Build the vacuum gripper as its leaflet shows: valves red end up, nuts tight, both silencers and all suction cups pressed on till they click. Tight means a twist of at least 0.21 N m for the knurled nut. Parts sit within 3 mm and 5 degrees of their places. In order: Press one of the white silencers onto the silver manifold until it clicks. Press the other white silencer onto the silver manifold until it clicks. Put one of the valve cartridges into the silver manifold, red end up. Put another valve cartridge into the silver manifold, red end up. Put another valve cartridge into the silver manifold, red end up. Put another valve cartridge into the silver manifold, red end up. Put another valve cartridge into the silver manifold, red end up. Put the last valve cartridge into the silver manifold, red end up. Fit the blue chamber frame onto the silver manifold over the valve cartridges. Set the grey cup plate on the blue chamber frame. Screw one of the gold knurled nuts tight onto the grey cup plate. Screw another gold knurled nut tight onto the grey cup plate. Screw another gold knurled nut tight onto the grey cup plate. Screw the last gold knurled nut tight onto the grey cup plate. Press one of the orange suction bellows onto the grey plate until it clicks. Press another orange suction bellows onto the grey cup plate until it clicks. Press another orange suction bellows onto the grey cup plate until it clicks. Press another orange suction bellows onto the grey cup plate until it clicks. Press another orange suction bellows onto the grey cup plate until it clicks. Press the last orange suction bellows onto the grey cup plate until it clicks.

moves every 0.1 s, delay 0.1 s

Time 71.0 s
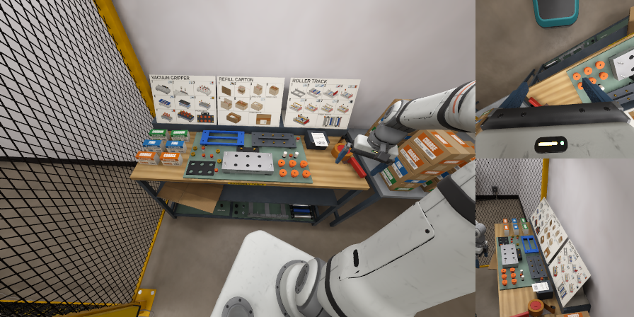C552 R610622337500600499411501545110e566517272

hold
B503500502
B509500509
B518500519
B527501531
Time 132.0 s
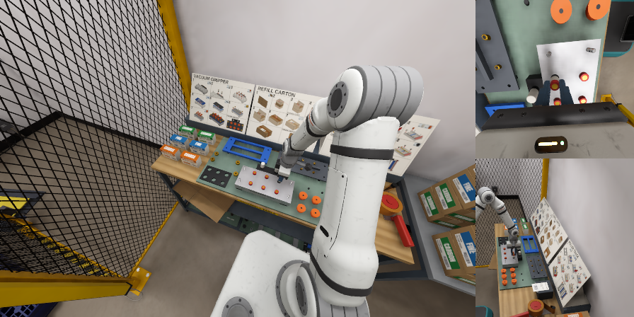C552 R555674357500600500464500407018e553535311

R500513500
R500513500
R500513500
R500511500
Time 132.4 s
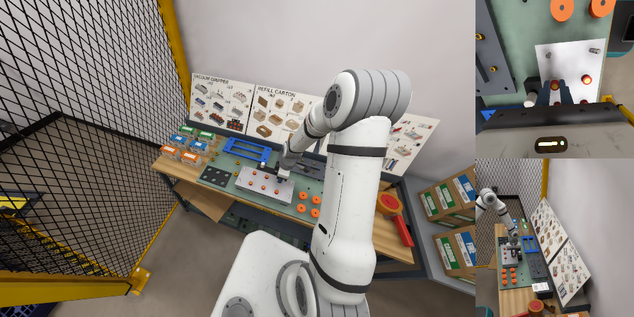C552 R555678357500600500464500407018e553538314

R500507500
hold
hold
R500501500500500500514
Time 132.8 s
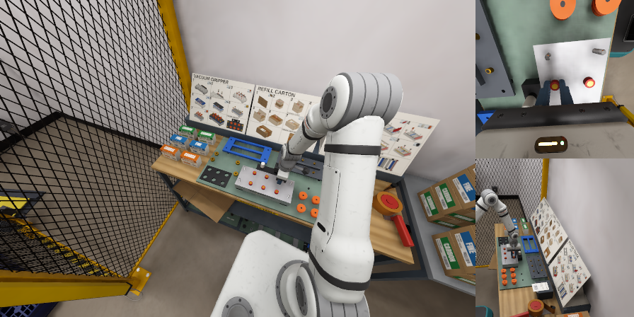C552 R555681357500600500464500407018e553540316

R500501500500500500509
hold
R500501500
R500495500
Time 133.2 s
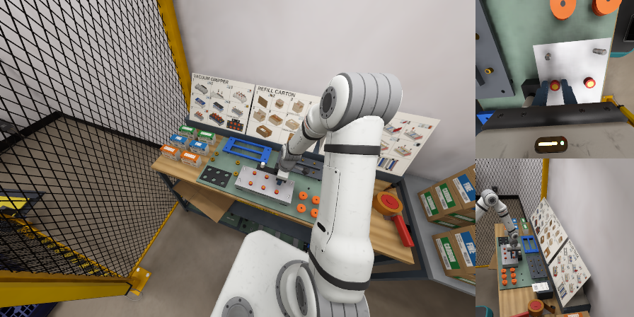C552 R555681357500600500464500407027e553540316

R500487500
R498476503
R494465509
R486466520
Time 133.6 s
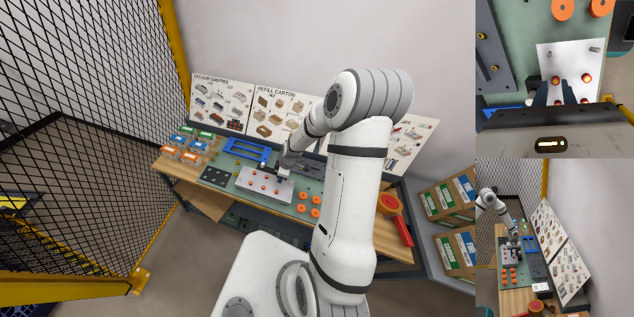C552 R555675358500600500464500407027e553537313

R478477533
R473490542
R471498546
R471500546
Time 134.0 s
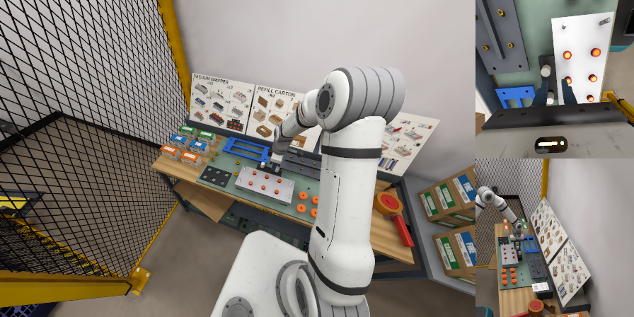C552 R546666372501600500464500407027e548536311

R470502545
R470503546
R471504545
R471505545
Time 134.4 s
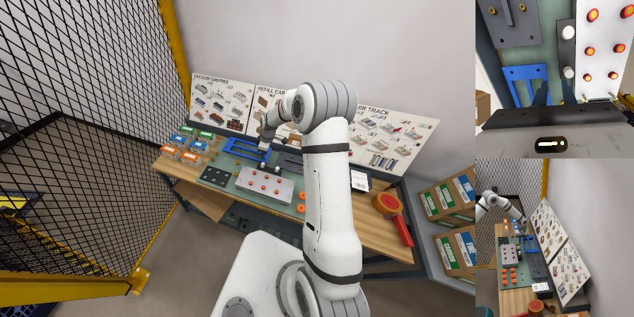C552 R534667391501600499464500407027e542546321

R471507545
R472512544
R473517542
R477524536500499501500
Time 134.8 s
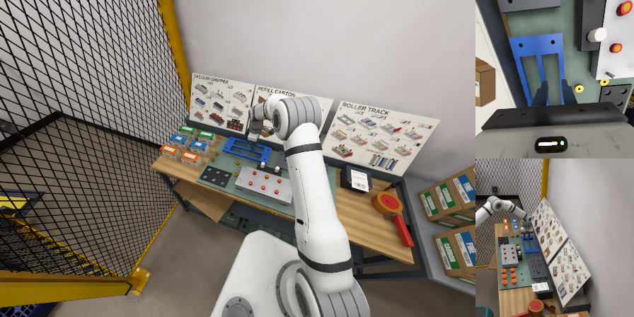C552 R522671409501600499464500407027e536560331

R483530527
R489530517
R495522508
R498512503
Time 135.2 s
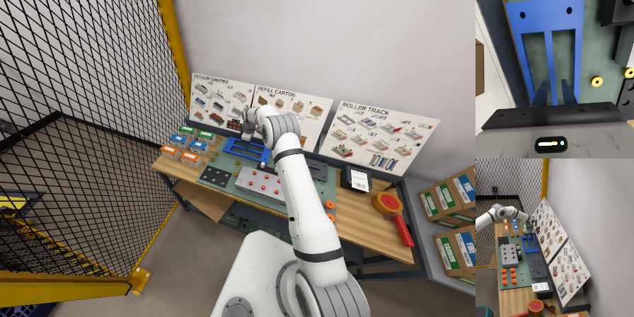C552 R516682419500600499465499406027e532579339

R500505500
hold
hold
hold
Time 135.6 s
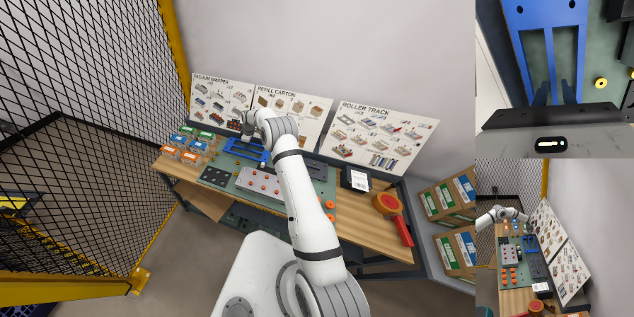C552 R516684419500600499465499407027e531581340

hold
R501506501
R501512501
R502515501
R501512501
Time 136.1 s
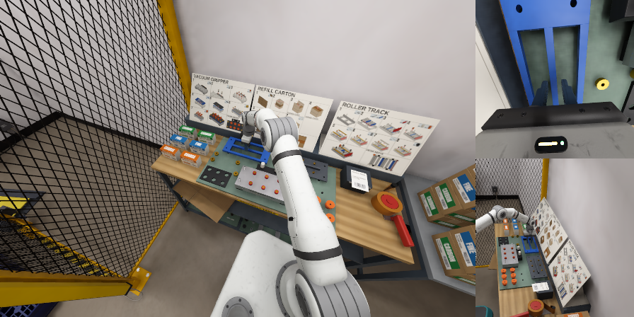C552 R516686420500600499465499407027e531583341

hold
R500502500
hold
hold
R500500500500501500473
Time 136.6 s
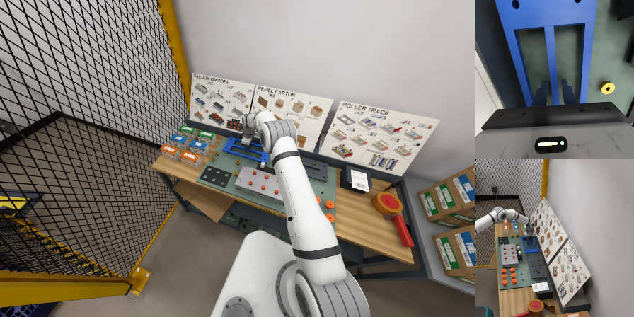C552 R516690420500600499465499407027e531585342

hold
hold
R500499500
hold
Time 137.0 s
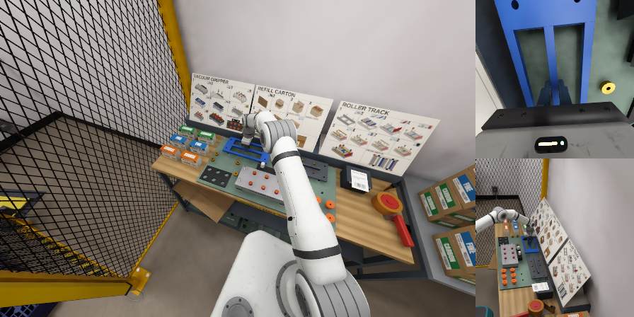C552 R516690420500600499464499407014e532585342

hold
R500494500
R500485500
R500470498
R501455495
